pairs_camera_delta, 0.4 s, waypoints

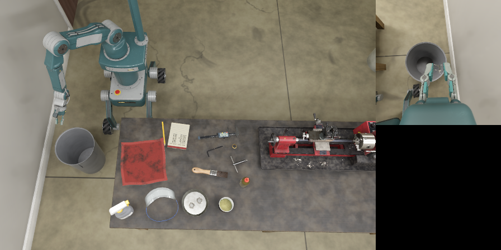R -799 -15 1842, -26 85 45, -96 -18 -22, 19. Base. Camera 2437, 0 -37 -93

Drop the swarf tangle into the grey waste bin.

position x=-2 y=+89 z=+139 rotation rx=+0.0 ry=+1.3 rz=-2.2 grip=-10 | base forward=+0 left=+0 turn_left=+0.0
